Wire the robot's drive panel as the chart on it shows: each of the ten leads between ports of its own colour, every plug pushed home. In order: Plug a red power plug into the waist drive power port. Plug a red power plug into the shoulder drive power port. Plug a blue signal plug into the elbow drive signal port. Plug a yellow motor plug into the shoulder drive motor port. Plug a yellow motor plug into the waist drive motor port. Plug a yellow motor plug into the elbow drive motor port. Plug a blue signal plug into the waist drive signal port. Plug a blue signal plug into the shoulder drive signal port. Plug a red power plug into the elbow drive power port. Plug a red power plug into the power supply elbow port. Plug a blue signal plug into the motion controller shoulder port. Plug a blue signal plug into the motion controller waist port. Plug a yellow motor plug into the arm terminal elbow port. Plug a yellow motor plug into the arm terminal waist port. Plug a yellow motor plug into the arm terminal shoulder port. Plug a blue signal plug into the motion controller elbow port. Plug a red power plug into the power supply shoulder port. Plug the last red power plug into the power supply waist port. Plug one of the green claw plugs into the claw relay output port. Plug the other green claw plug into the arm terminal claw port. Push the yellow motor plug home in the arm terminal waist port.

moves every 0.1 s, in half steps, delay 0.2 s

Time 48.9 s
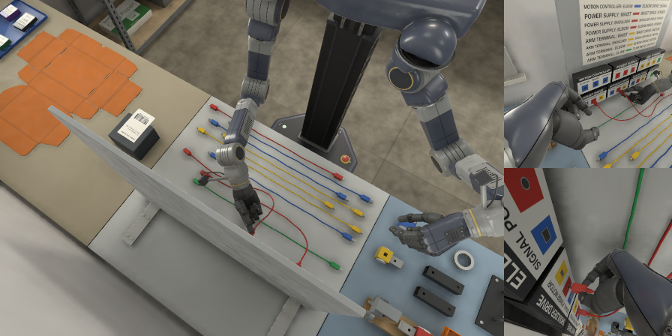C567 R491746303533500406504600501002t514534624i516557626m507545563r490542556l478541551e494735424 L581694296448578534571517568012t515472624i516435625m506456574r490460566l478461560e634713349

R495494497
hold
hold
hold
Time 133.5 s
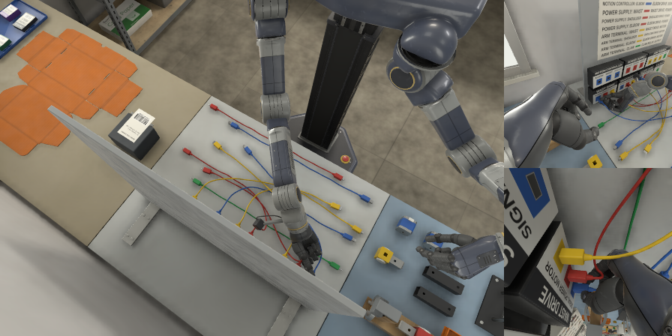C567 R534745272532506406514598511000t511537623i516559626m506545563r490542556l478541551e510720394 L591696287449579535573517567012t514472624i515434626m506457574r490460566l478461560e638706346

R500500500t504491501i499508499m500499509 L441498542
R498500502t504492501i499508499r500500502 L466498525
R498496511t501496501i499505500r500500502l500500502 L490498510
R495488527t500499500i500501500m500500501r500500502l500500502
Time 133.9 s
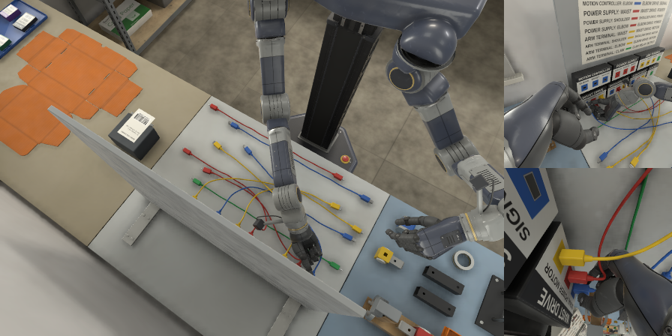C567 R534746272532505405514598510011t515528624i515565625m506543573r490541562l479539558e510720395 L578696295449579535573517567012t514472624i515434626m506457574r490460566l478461560e635712349

R492478546r500500502 L501498504498500500500
R489464571498498502500r500500502
R490458589497496507500
R502470589493486520500
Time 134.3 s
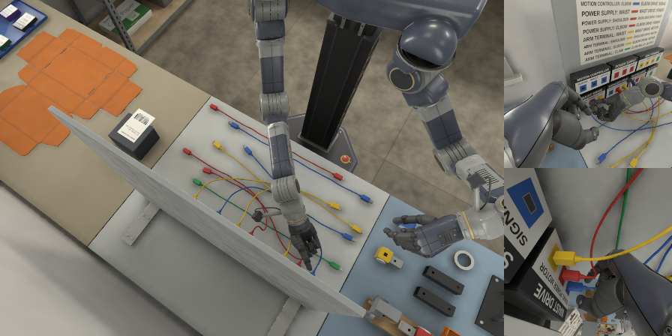C567 R532741282532505406513599510013t515527624i515567625m506543574r490541565l479539560e509726403 L578696295449579535572517567012t514472624i515434626m506457574r490460566l478461560e635712350

R519486578492476532500r500500501
R527502558489470539500
R532510543487468541500
R535510536487468541500
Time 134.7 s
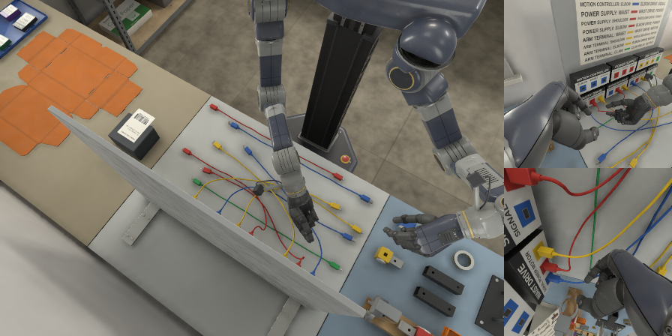C567 R535738299545508411491599505012t515527624i515566625m507543574r490540566l479539560e507733415 L578696296449579535573517567012t514472624i515434626m506457574r490460566l478461560e635712350

R535506536487468541500
R535502536489468541500
R535498536489468541500
R535496536489470541500
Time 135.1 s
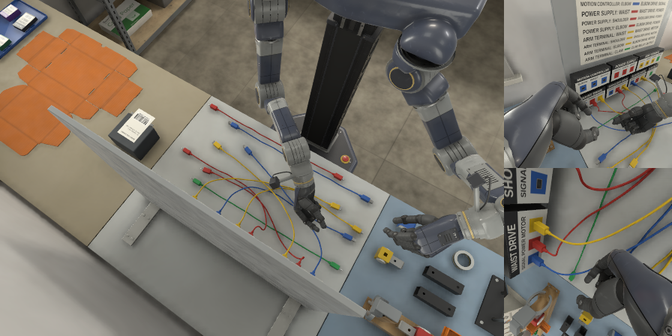C567 R544740307562518424461591490012t515527624i515566625m507543574r490540566l479539560e506734419 L578696296449579535573517567012t514472624i515434626m506457574r490460566l478461560e635712350

R535494536487470541500
R535494536487468541500
R537494536489468539500
R537492536489470539500
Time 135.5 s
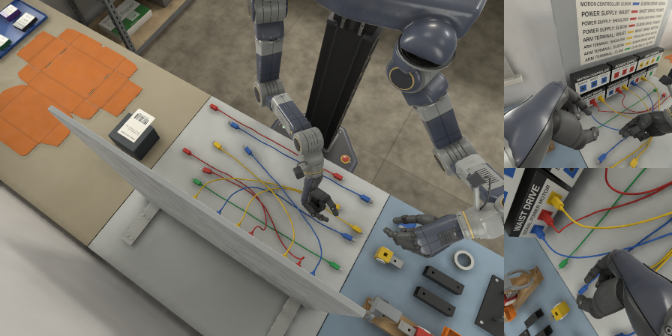C567 R552740315571533438439573469012t515527624i515566625m507543574r490540566l479539560e506735422 L578696296449579535573517567012t514472624i515434626m506457574r490460566l478461560e635712350

R537492536489470541500
R539492535489468541500
R539490535487468539500
R539490537487470539500
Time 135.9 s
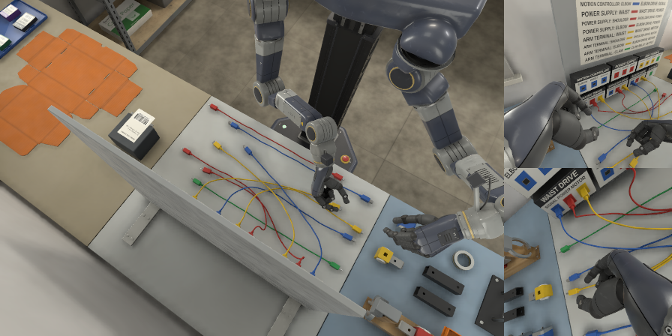C567 R560739323571551451430549448012t515527624i515566625m507543574r490540566l479539560e506735422 L578696296449579535573517567012t514472624i515434626m506457574r490460566l478461560e635712350

R539494537489470541500
R539494535489470541500
R539496535489470539500
R539510533489470537500
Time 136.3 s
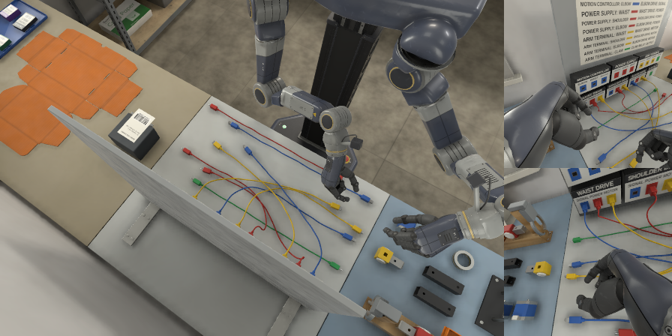C567 R569738332563568462433521428012t515527624i515566625m507543574r490540566l479539560e507735421 L578696296449579535573517567012t514472624i515434626m506457574r490460566l478461560e635712350

R536526528490474532500
R526542518494484521500
R516546509498492511500
R509530504
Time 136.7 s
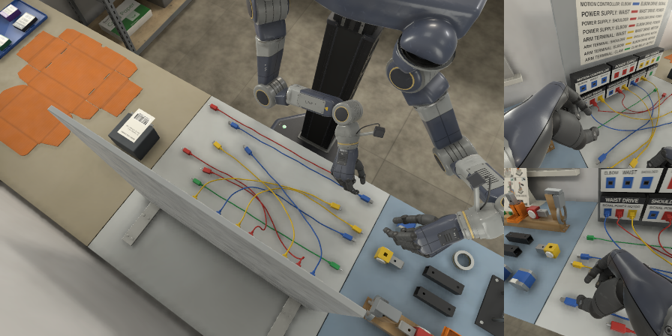C567 R576744337551579467445501416012t515527624i515566625m507543574r490540566l479539560e508735422 L578696296449579535573517567012t514472624i515434626m506457574r490460566l478461560e635712350

hold
hold
hold
R506516499
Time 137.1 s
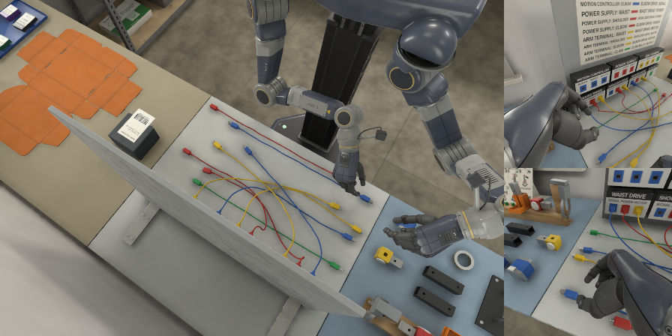C567 R577748338551580468446500416012t515527624i515566625m507543574r490540566l479539560e507735423 L578696296449579535573517567012t514472624i515434626m506457574r490460566l478461560e635712350

R513534494e498498490
R517536491
R515532491
R513524495
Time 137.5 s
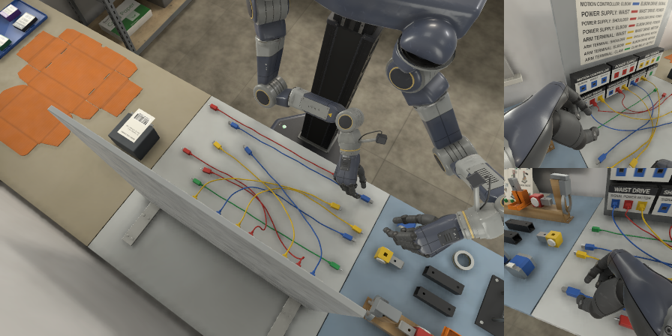C567 R580754336551580468446500416012t515527624i515566625m507543574r490540566l479539560e507735421 L578696296449579535572517567012t514472624i515434626m506457574r490460566l478461560e635712350

R510518498
R506514499
R504510499
R502506500
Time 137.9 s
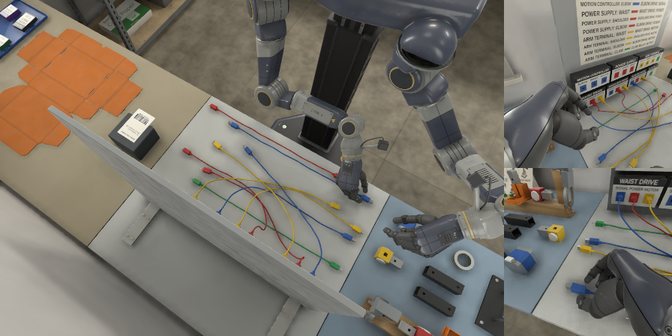C567 R582759335551580468446500416012t515527624i515566625m507543574r490540566l479539560e508735420 L578696296449579535572517567012t514472624i515434626m506457574r490460566l478461560e635712350

R500502502498500500500
hold
Rt500503500i500498500
R498498502t500504500i500497500
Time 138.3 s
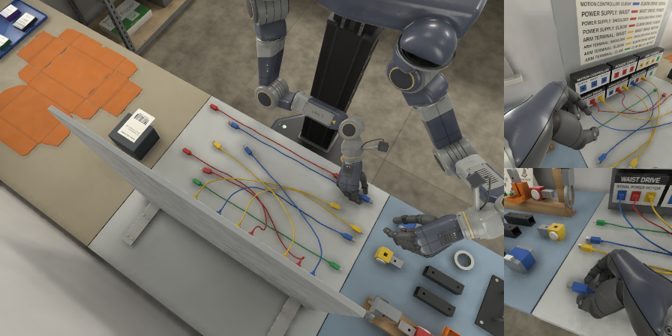C567 R582760334551580467446500416012t515527624i515566625m507543574r490540566l479539560e508735420 L578696296449579535573517567012t514472624i515434626m506457574r490460566l478461560e635712350

hold
Rt500504500i500497500
Ri500497500
Rt499503500i500497500
